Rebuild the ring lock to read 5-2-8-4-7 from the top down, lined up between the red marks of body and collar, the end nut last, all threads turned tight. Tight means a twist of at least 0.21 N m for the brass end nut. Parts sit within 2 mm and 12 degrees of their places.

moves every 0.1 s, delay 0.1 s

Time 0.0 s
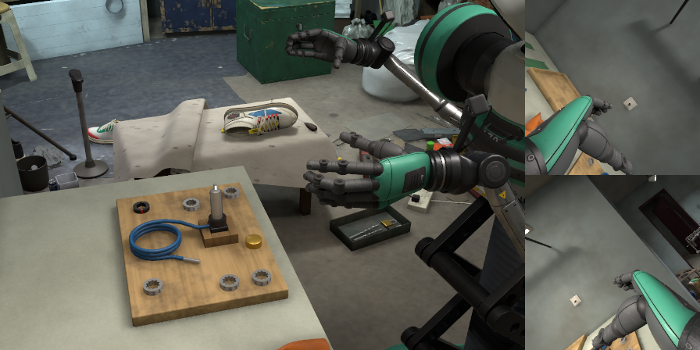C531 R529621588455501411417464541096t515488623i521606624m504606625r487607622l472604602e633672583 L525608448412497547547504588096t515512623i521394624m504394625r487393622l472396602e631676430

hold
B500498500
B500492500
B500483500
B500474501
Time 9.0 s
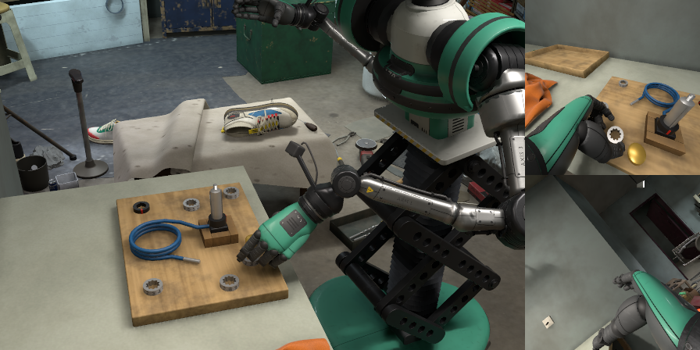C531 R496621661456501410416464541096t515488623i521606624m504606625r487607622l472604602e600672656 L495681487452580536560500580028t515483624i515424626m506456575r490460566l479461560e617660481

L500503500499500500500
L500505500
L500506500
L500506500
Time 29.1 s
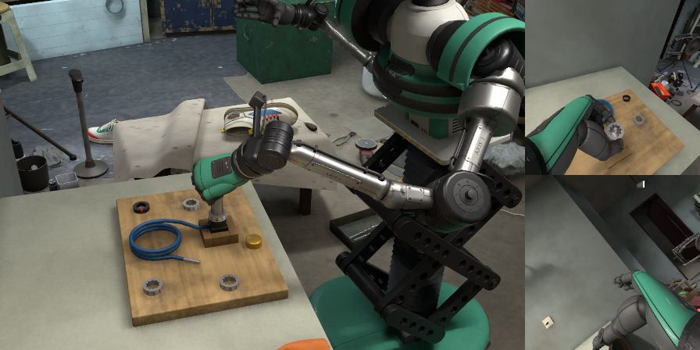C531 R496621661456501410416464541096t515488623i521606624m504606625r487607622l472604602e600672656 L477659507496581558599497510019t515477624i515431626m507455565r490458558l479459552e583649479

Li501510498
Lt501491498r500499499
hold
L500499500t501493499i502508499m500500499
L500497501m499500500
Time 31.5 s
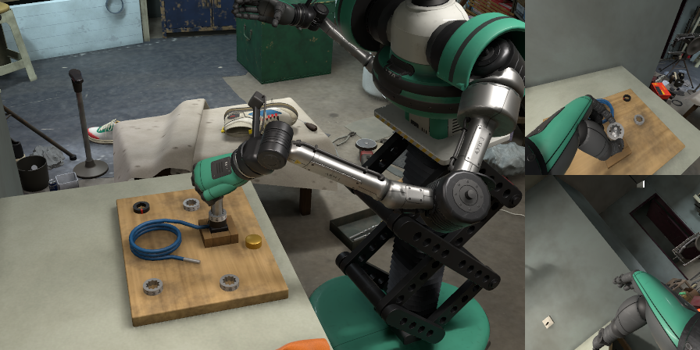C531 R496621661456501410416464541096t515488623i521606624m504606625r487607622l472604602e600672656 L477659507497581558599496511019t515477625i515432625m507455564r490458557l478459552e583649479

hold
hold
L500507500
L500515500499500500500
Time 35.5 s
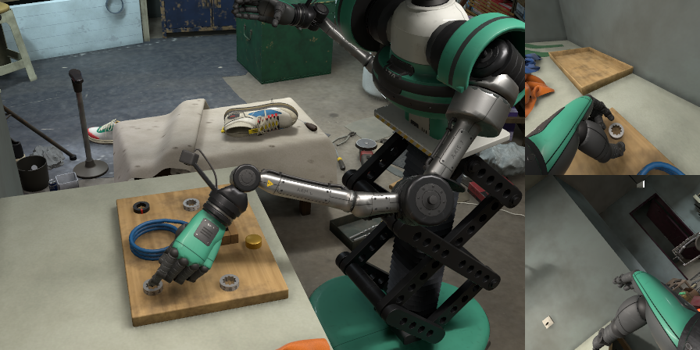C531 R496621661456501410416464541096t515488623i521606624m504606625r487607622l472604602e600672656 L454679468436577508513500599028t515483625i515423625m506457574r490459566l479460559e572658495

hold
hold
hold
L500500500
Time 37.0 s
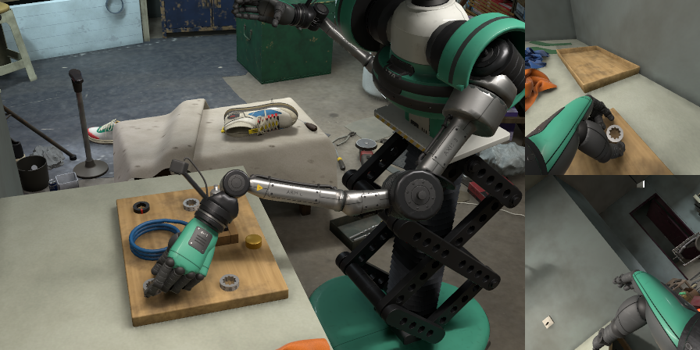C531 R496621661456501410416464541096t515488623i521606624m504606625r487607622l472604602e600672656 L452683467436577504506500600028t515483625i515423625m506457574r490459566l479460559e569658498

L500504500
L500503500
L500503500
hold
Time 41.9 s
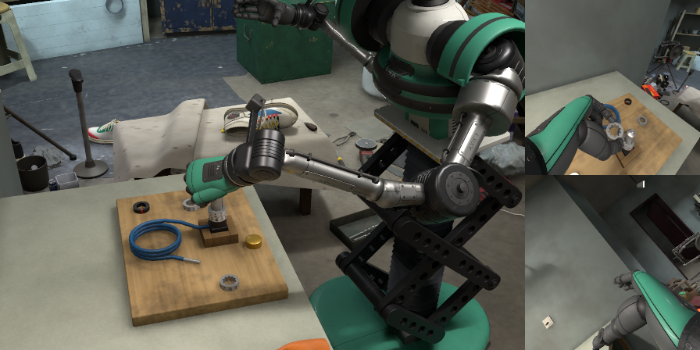C531 R496621661456501410416464541096t515488623i521606624m504606625r487607622l472604602e600672656 L477653496502578562600499499019t515476624i515431625m506455563r490457556l478459551e577645480

hold
hold
L501499507500500499500
L501499514
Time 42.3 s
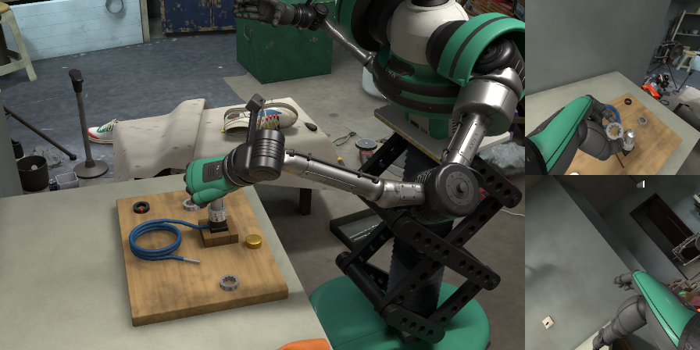C531 R496621661456501410416464541096t515488623i521606624m504606625r487607622l472604602e600672656 L477653496502578562600498499019t515476624i515431625m506455564r490457557l479459552e577645480

L501499520
L501500521
L501500519500501500500
L501502514
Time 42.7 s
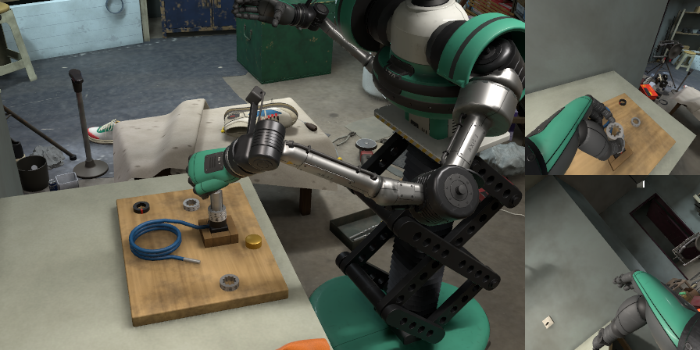C531 R496621661456501410416464541096t515488623i521606624m504606625r487607622l472604602e600672656 L477653504503578562600498499019t515476624i515431625m506455564r490457557l479458552e578647480

L501504508
L501508504
L500509502
L500509501
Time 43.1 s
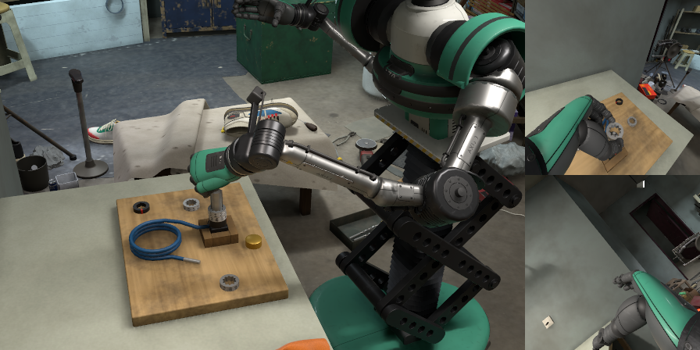C531 R496621661456501410416464541096t515488623i521606624m504606625r487607622l472604602e600672656 L477655507503578562600498498019t515476624i515431625m506455564r490457557l479458552e578648481

L500506500
hold
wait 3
L501499499
L501500498499499500500t502494499m500500501r500501501
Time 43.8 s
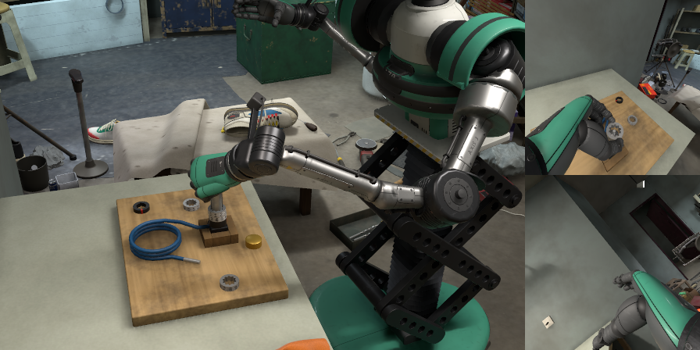C531 R496621661456501410416464541096t515488623i521606624m504606625r487607622l472604602e600672656 L477657507503578562600498498019t515476624i515431625m506455564r490457557l479458552e579649482

L501501498499498500500
L501502499
L501502500
L500502500
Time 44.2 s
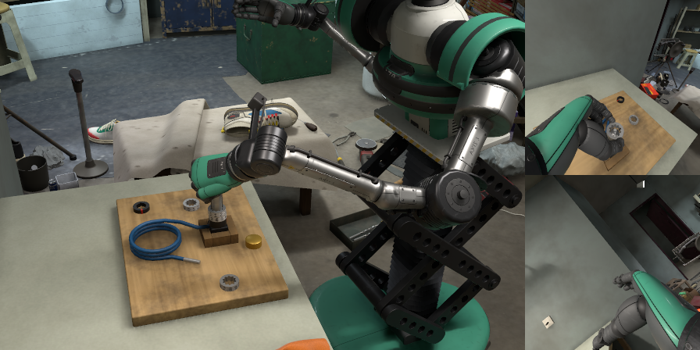C531 R496621661456501410416464541096t515488623i521606624m504606625r487607622l472604602e600672656 L478657507502579562600498500019t517477624i515431625m506455565r490458558l479459552e580650481

L500502500
L500502500
L500502500
L500502500t499494499
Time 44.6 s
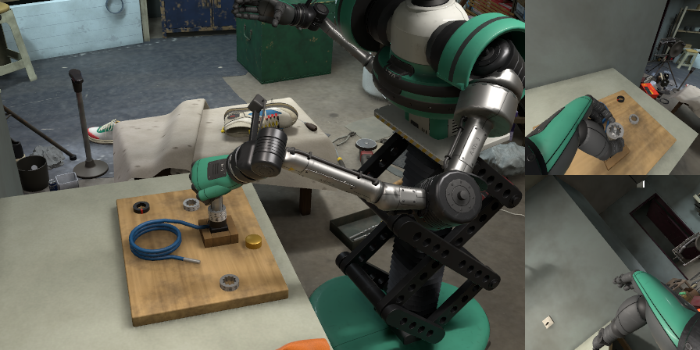C531 R496621661456501410416464541096t515488623i521606624m504606625r487607622l472604602e600672656 L478658507502579562600498500019t517477624i515431625m506455565r490458558l479459552e580650481

L500503500
L500505500
Lt500493499i501507499
L500502500t500494499
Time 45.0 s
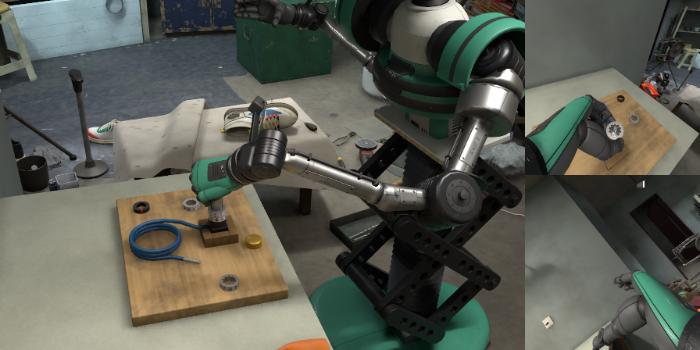C531 R496621661456501410416464541096t515488623i521606624m504606625r487607622l472604602e600672656 L478659507502579562600498500019t516477624i515431625m506455565r490458558l479459552e580650482

hold
hold
L501509499
L501518499500500501500
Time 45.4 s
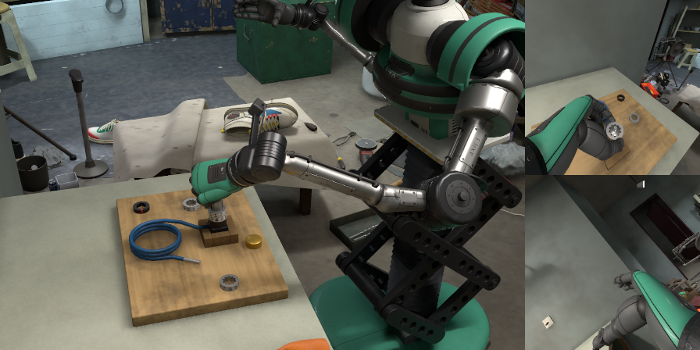C531 R496621661456501410416464541096t515488623i521606624m504606625r487607622l472604602e600672656 L478660507502579562600497500019t516477624i515431626m506455565r490458558l479459552e580651482

L501522500
L501517500
L500509500
hold
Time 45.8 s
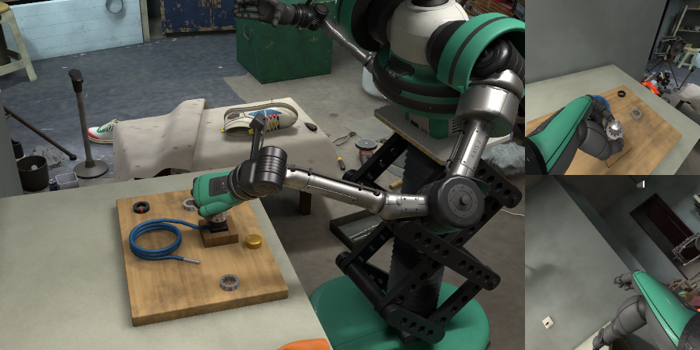C531 R496621661456501410416464541096t515488623i521606624m504606625r487607622l472604602e600672656 L478667507501579562600498500019t516477624i516431626m506455565r490458558l479459552e582653483

hold
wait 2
Lt500495499i500505499
L501499499t500498500i500502500
L501499498t500501500i500499500
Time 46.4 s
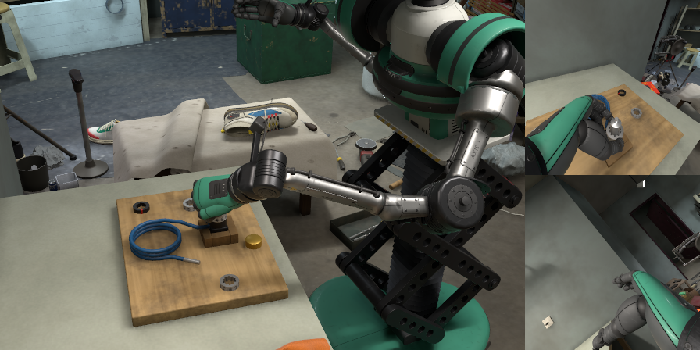C531 R496621661456501410416464541096t515488623i521606624m504606625r487607622l472604602e600672656 L478668507501579562600498500019t516477624i515431626m506455565r490458558l479459552e582654483

L500499496t500501500i500499500
L501497488500496500500t500502500i500499500
L502495479500490500500t500503500i500498500
L504497473500485500500t500506500i500494500m500500501r500500501l500501501
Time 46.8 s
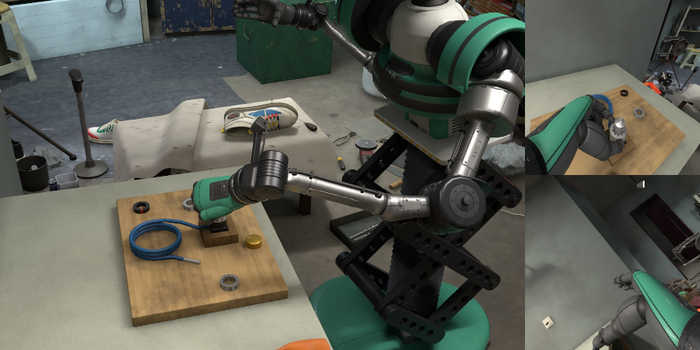C531 R496621661456501410416464541096t515488623i521606624m504606625r487607622l472604602e600672656 L478667503499579562600498503022t516479625i515429626m506455565r490458558l479459552e583653482

L505500474500482500500t500504500m500501505r500502503l500500503
L506504477500480500500m500500506r500503504l500500503
L506505480500479501500m500500505r500502504l500500503
L507507481500479501500m500500504r500500502
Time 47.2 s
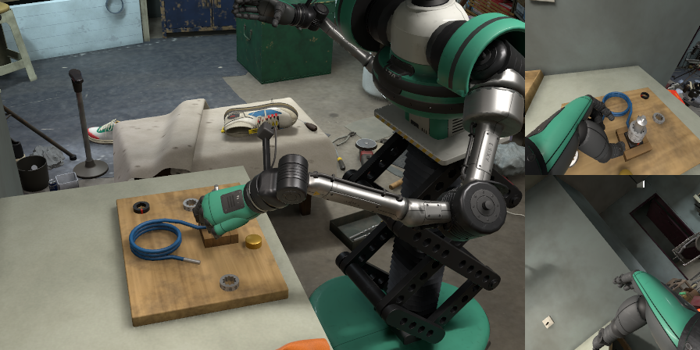C531 R496621661456501410416464541096t515488623i521606624m504606625r487607622l472604602e600672656 L479668493483579560596498529029t515483625i515423626m506456571r490461562l478459555e591654479

L507508480500480500500r500500502l500500502
L507511480499480500500r500500502e521502497
L508512480499480500500
L508513480500480500500r500499501l500501501
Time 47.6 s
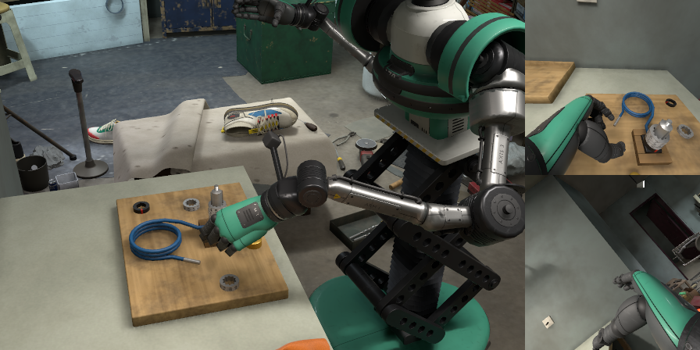C531 R496621661456501410416464541096t515488623i521606624m504606625r487607622l472604602e600672656 L482671485467579552584499555029t515483625i515423626m506456574r490461564l478459558e600656478

L508513479500479500500r500499501
L508513480499479500500
L508513481499480500500r500500501l501501501
L507513481500483500500
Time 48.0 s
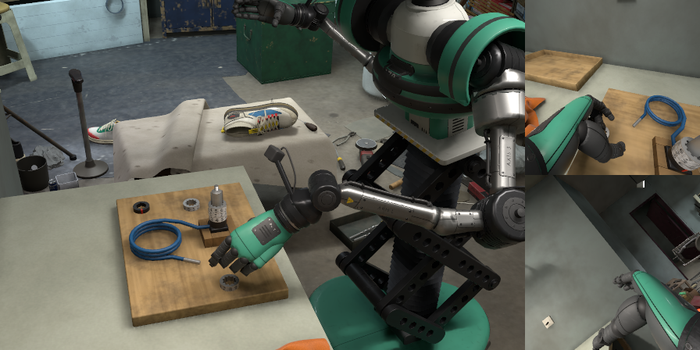C531 R496621661456501410416464541096t515488623i521606624m504606625r487607622l472604602e600672656 L484677476453579540564500577029t516483625i515423626m506456574r490460566l478460559e606658480

L506512482500487500500
L504507487
L502503495
hold
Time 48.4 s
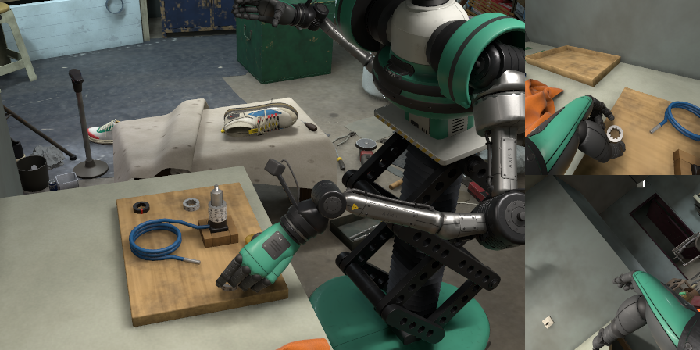C531 R496621661456501410416464541096t515488623i521606624m504606625r487607622l472604602e600672656 L486681470447578533552500585029t516483625i515423626m506456574r490460566l479461559e609661482

L500500501500499500500
hold
hold
hold
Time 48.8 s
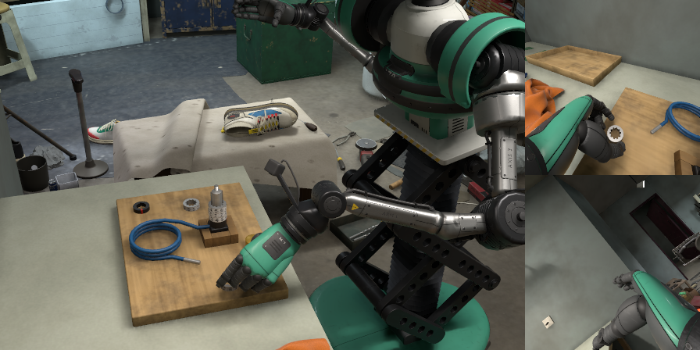C531 R496621661456501410416464541096t515488623i521606624m504606625r487607622l472604602e600672656 L486681470447578532551500586029t516483625i515423626m506456574r490460566l479461559e609661482

L500501500
L499503500499500499500
L498505500
L498505500
L500505500
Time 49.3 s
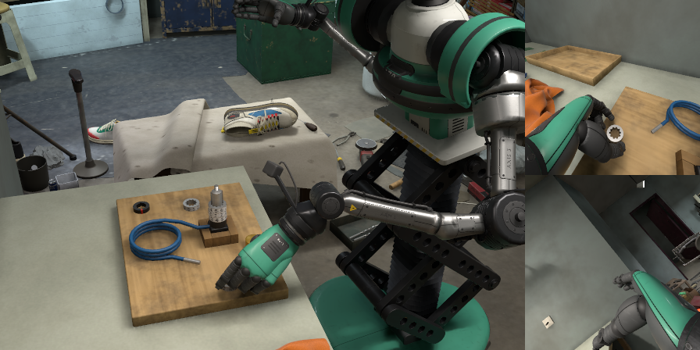C531 R496621661456501410416464541096t515488623i521606624m504606625r487607622l472604602e600672656 L486682470448579531552500586029t516483625i515423626m506456574r490460566l479461559e608662482

L501505499
L500505499
L500504500
L500503500
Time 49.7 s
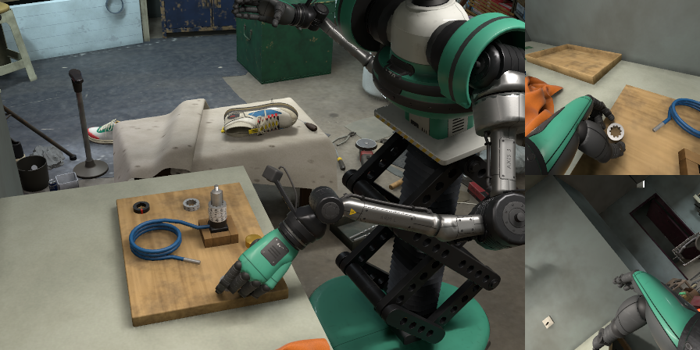C531 R496621661456501410416464541096t515488623i521606624m504606625r487607622l472604602e600672656 L486684469448579532552500586029t516483625i515423626m506456574r490460566l479461559e608662483

L500502500
L500502500
hold
L500500500t499500500
hold
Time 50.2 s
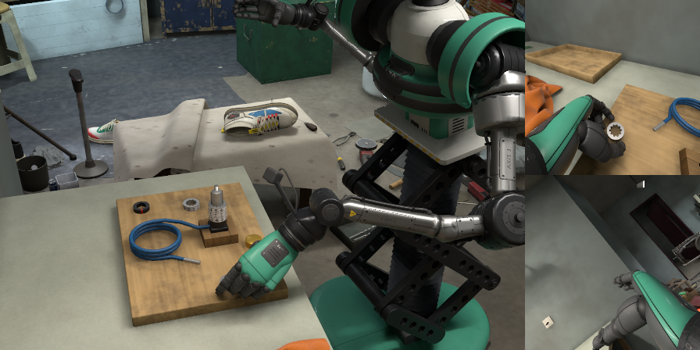C531 R496621661456501410416464541096t515488623i521606624m504606625r487607622l472604602e600672656 L486685469448579531552500586029t516483625i515423626m506456574r490460566l479461559e608662483

Li499500499
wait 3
Lt499496500i500503501
Lt499495500i500504501
Lt499495500i500505500
L500501501500501501500t500495500i500507500
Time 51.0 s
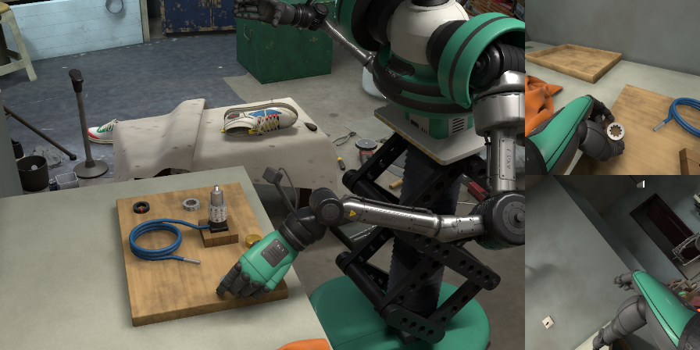C531 R496621661456501410416464541096t515488623i521606624m504606625r487607622l472604602e600672656 L486685469448579531551500586025t515480625i515425626m506456574r490460566l479461559e608662483

Lt500495500i500507500
Lt500495500i500506500
Lt500497500i500502500
Lt500494498i501507498r500500499
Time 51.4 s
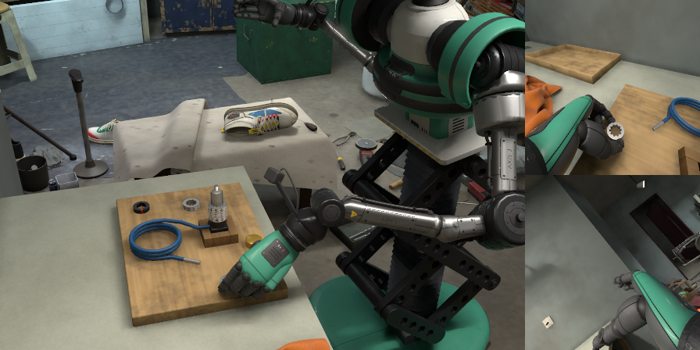C531 R496621661456501410416464541096t515488623i521606624m504606625r487607622l472604602e600672656 L486685470447579532552500585020t515478625i515430626m506456574r490460566l479461559e609662483

Lt501488497i502513497m500500497r500500497l500500498
L499498500t501484496i502516496l501500497
L499487502500503500500m500500497r500500497
L498475505500508500500t501486497i502512497m500500497r500500497l501499498
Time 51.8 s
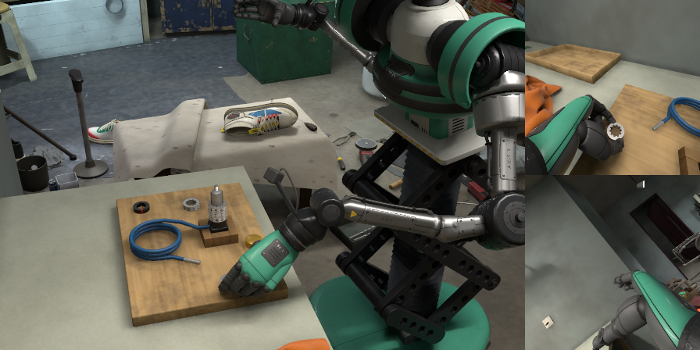C531 R496621661456501410416464541096t515488623i521606624m504606625r487607622l472604602e600672656 L486684470448579532552500585018t515477624i515433625m506456571r490460563l479461557e609662483

L497469509500513500500t501488497i502511497m500500497r500500497l501500498
L496472513500516499500t500492499i501506499m500500497r500500497l500500498
L495475515500518499500m500500497r500500497l500500498
L494478516500519500500t500491498i500508498m500500497r500499498l500499498
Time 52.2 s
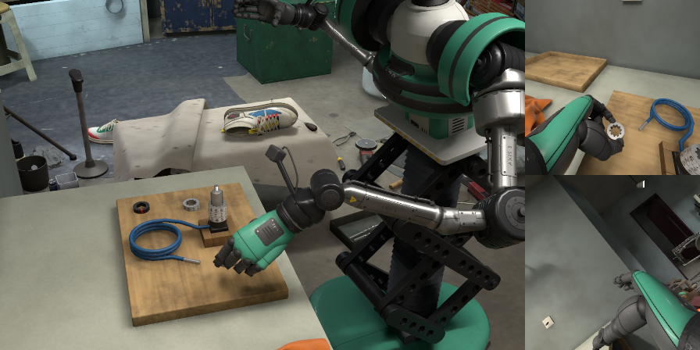C531 R496621661456501410416464541096t515488623i521606624m504606625r487607622l472604602e600672656 L485673474455579541567500574018t515477624i515432626m507456567r490460560l479460554e607658479

L494479518500519500500t501489498i501511498m500500497r500499498l500499498
L494479521500519499500t501491498i501509498m500499498
L493478523500518499500t501490498i502511498m500499498r500499498l500499499
L493478524500518500500t501488498i502512497l500499499
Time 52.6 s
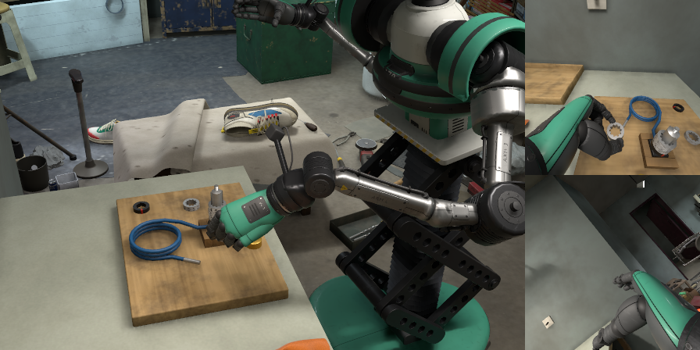C531 R496621661456501410416464541096t515488623i521606624m504606625r487607622l472604602e600672656 L483665482468580551584499554018t515477624i515432626m507455564r490460558l479459552e601654476

L493478524500518500500t501493499i501508498r499499499
L493478523500518500500m500500501r499498500
L493480521500517499500i500507498l500500501
L494483518500514499500t500492498m500501502r500499501
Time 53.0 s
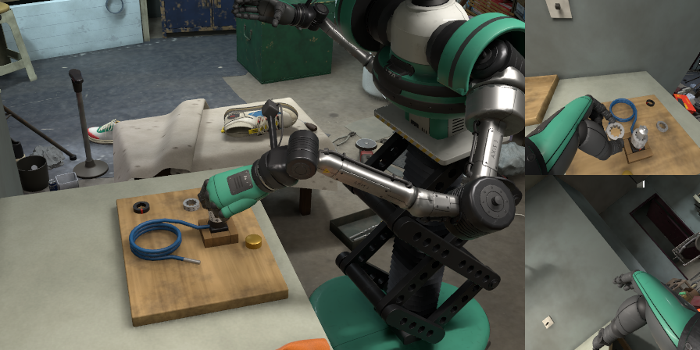C531 R496621661456501410416464541096t515488623i521606624m504606625r487607622l472604602e600672656 L480656492482580557595499531019t516477625i515432626m507455563r490458557l478458551e592650476

L497489511500509500500
hold
hold
L500500500
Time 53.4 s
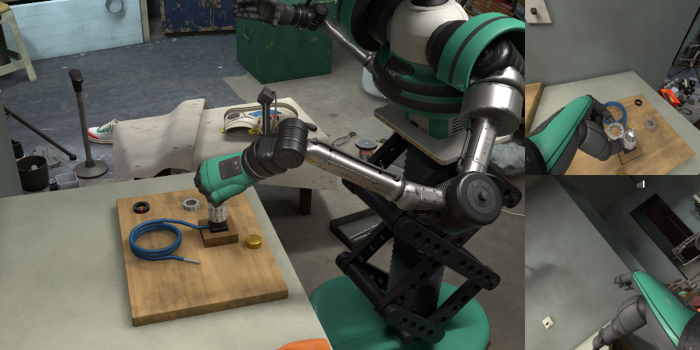C531 R496621661456501410416464541096t515488623i521606624m504606625r487607622l472604602e600672656 L480653496489580558598499521018t515477624i514432625m507456565r490457558l478458552e587648477

hold
hold
L499499506
L498499513500501500500
L496499518
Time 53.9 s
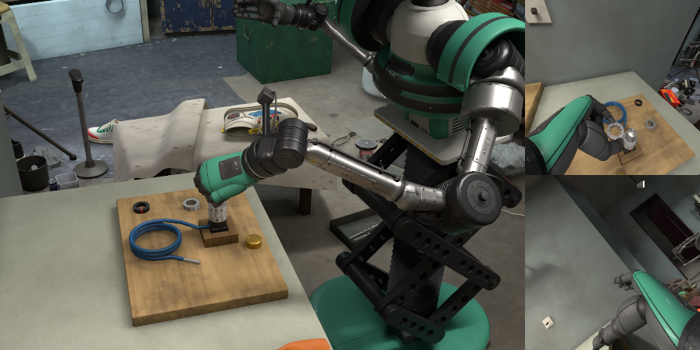C531 R496621661456501410416464541096t515488623i521606624m504606625r487607622l472604602e600672656 L479653497488580558598499521018t515477624i514432625m507456565r490457558l478458552e587649477

L496500520500501500500
L496501518500501499500
L497502515500501499500
L499504509500501500500
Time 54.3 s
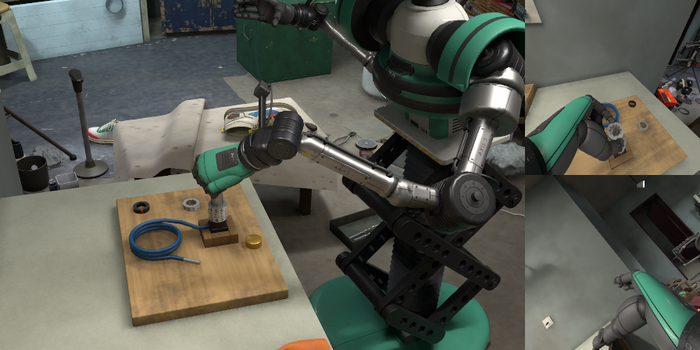C531 R496621661456501410416464541096t515488623i521606624m504606625r487607622l472604602e600672656 L478653504490580559598498519018t515477624i514432625m507456565r490457558l478458552e584649479

L500507504
L500510501
L500509500
L500506500
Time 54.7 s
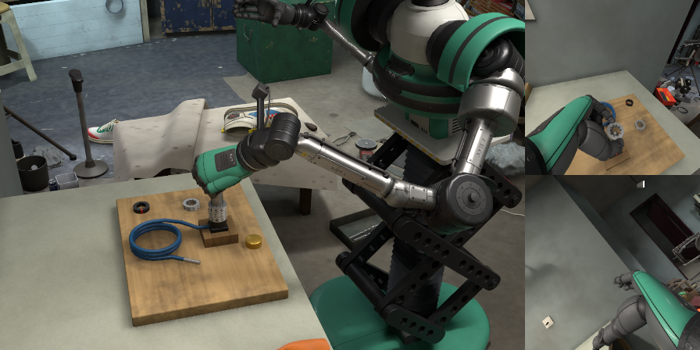C531 R496621661456501410416464541096t515488623i521606624m504606625r487607622l472604602e600672656 L477655507490580559598498518018t515477624i514432625m507456565r490457558l478458552e584651480

hold
hold
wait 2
L501500499
L502500499
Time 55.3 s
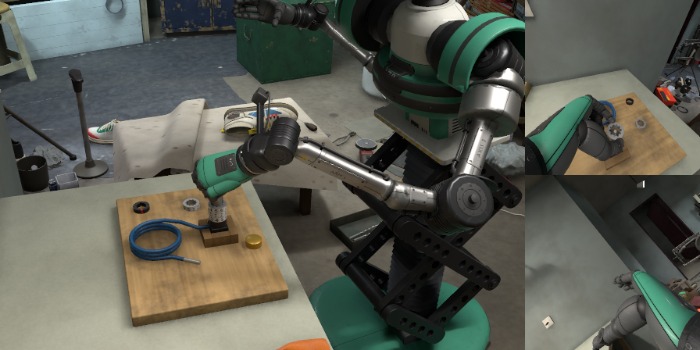C531 R496621661456501410416464541096t515488623i521606624m504606625r487607622l472604602e600672656 L477657507490580559598498518018t515477624i514432625m507456565r490457558l478458552e585651480

L502501499
L501501500
L500502500
L500502500
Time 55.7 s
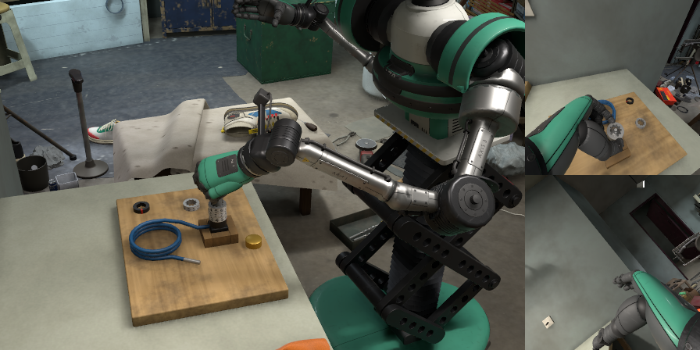C531 R496621661456501410416464541096t515488623i521606624m504606625r487607622l472604602e600672656 L478658506490580559598498518018t515477624i514432625m507456565r490457558l478458552e585651480

L500502500
L501502500
L501502500
L500502500
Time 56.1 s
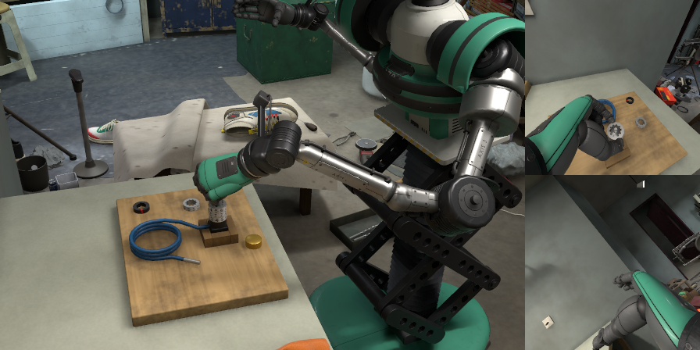C531 R496621661456501410416464541096t515488623i521606624m504606625r487607622l472604602e600672656 L478659506490580559598498518018t515477624i514431625m507456565r490457558l478458552e586652480

L500502500
L500503500
L501504500t499493499i502508499l501501500
L500505500
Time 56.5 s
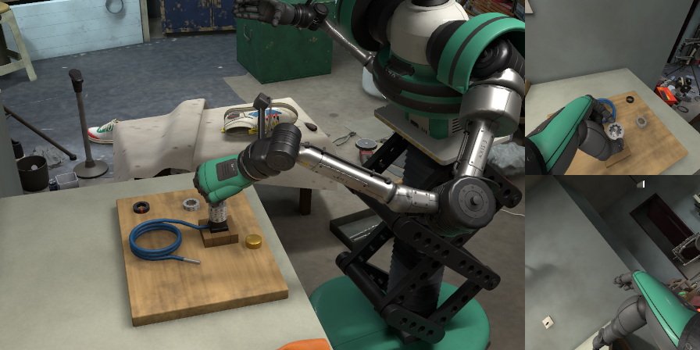C531 R496621661456501410416464541096t515488623i521606624m504606625r487607622l472604602e600672656 L478660506490580559598498518018t515477624i514431625m507456565r490457558l478458552e586652480

L500505500
L500505500
L501505500
L501505500
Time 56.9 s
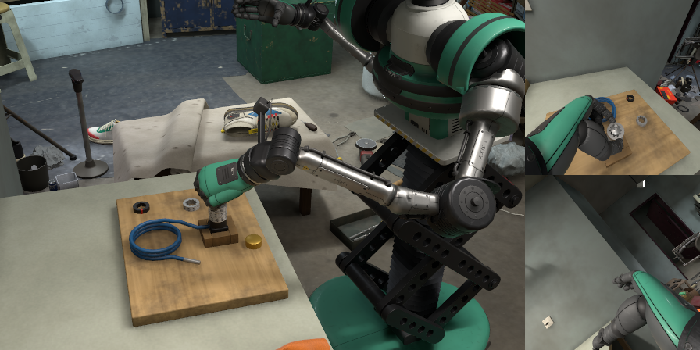C531 R496621661456501410416464541096t515488623i521606624m504606625r487607622l472604602e600672656 L478662506490580559598498518019t514477624i516432626m507456565r490457558l479459552e586653480

L500505499
L500505499
L500505500
L501505500
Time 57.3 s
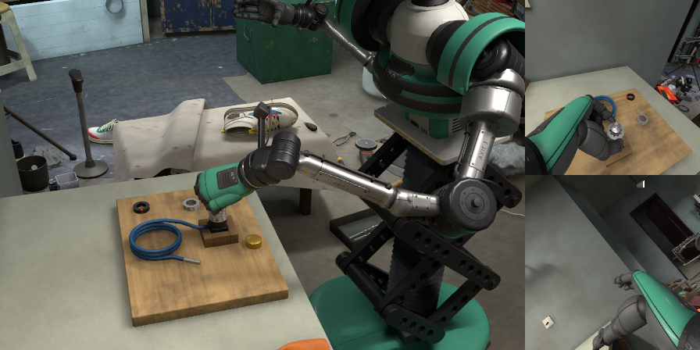C531 R496621661456501410416464541096t515488623i521606624m504606625r487607622l472604602e600672656 L478664506490580559598498518018t514477624i516432626m507456565r490457558l479459552e587654481

L501504500t501492499i500508498
hold
hold
Lt501494499i501506499
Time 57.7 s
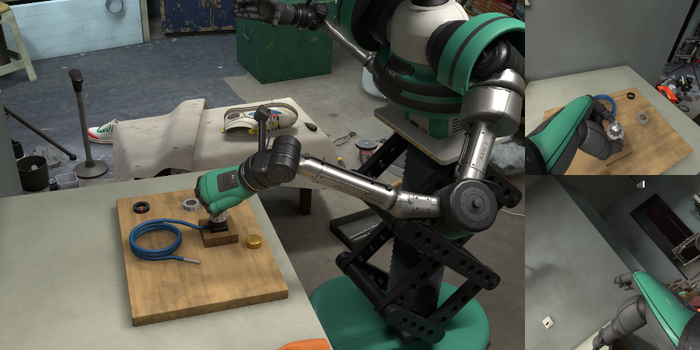C531 R496621661456501410416464541096t515488623i521606624m504606625r487607622l472604602e600672656 L478665506490580559598499518018t515477625i515431626m507456565r490457558l479459552e587654481

L500499499t500498500i500502500
Lt500501500i500499500
L500496500t500501500i500499500
L500487500500496500500t500502500i500498500
L500477501500490500500t500503500i500498500
L498475507501485501500t500505500i500494500m500500502r500501502l500501501
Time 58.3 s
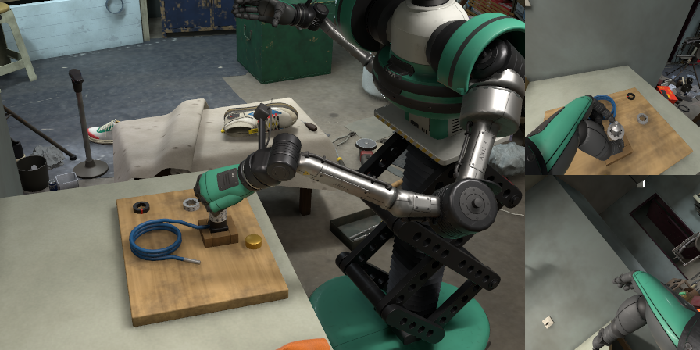C531 R496621661456501410416464541096t515488623i521606624m504606625r487607622l472604602e600672656 L478663506489580559598498520021t515478625i515429626m507456565r490457558l479459552e587654481

L496479515501481501500m500501505r500502504l500500503
L493487523500480500500m500500506r500500504l500501503
L491492527500480500500m500500506r500500504
L489496531500480500500l500500502
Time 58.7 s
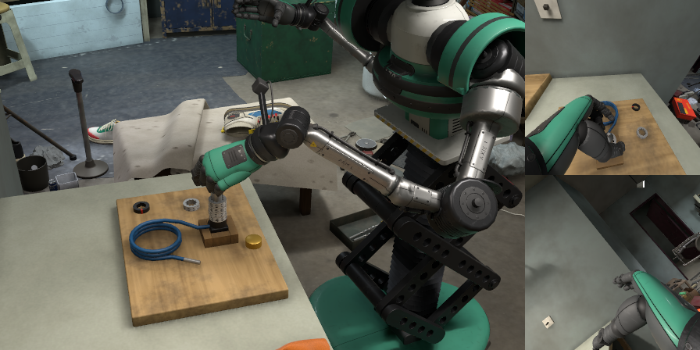C531 R496621661456501410416464541096t515488623i521606624m504606625r487607622l472604602e600672656 L476655511475580555590499543028t515483625i515424626m507457570r490459561l478460555e587654481

L489499534501479501500r500500502l500500502
L489504533500479501500m500500501r500500502e479509522
L490509529500479501500l500500502e480509523
L490514524500479501500i500500499r500501501l501500502e483509525
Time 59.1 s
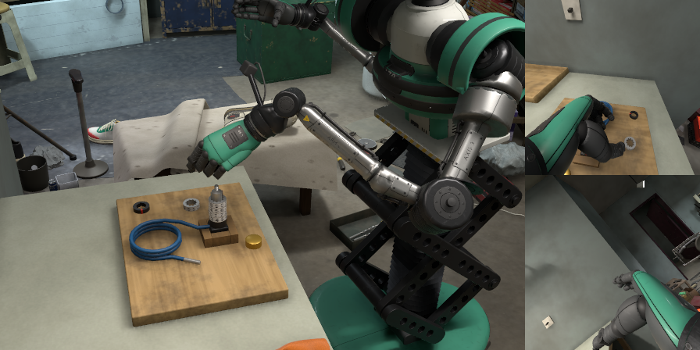C531 R496621661456501410416464541096t515488623i521606624m504606625r487607622l472604602e600672656 L471655523460579546574499567029t515483625i515423626m507456573r490459564l478460557e579657489

L491519520500479501500r500501501
L492525515500480501500
L494531511500480500500
L494535507500479500500
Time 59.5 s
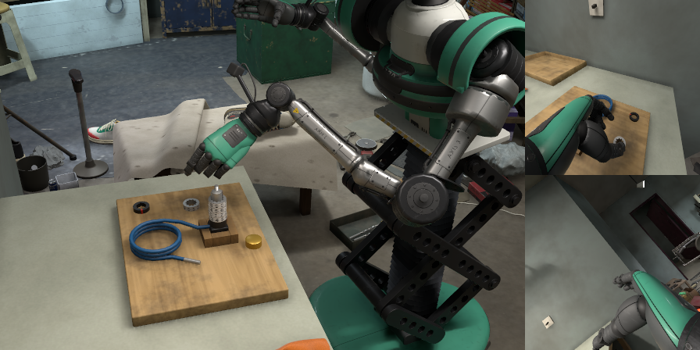C531 R496621661456501410416464541096t515488623i521606624m504606625r487607622l472604602e600672656 L467662531447578533552500586029t515483625i515423625m507456574r490460566l479460559e573662499

L494537505500480501500
L495535504499483501500e496507519
L496529502499488501500
L497517501500493500500
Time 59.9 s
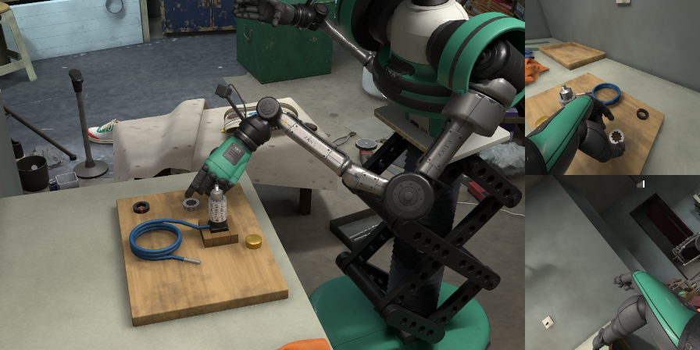C531 R496621661456501410416464541096t515488623i521606624m504606625r487607622l472604602e600672656 L464676533440578517527500596029t515483625i515423625m507456574r490460566l479460559e571666509

hold
hold
hold
hold
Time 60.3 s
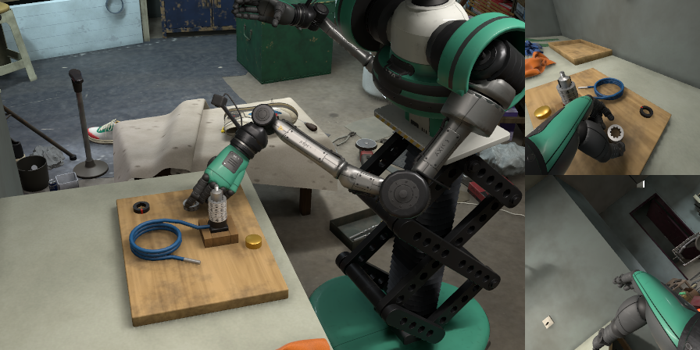C531 R496621661456501410416464541096t515488623i521606624m504606625r487607622l472604602e600672656 L463681533439578514521500598029t515483625i515423625m507456574r490460566l479460559e570666511

L500500499
L499502498
L498503498499500500500
L498504498
L499504499
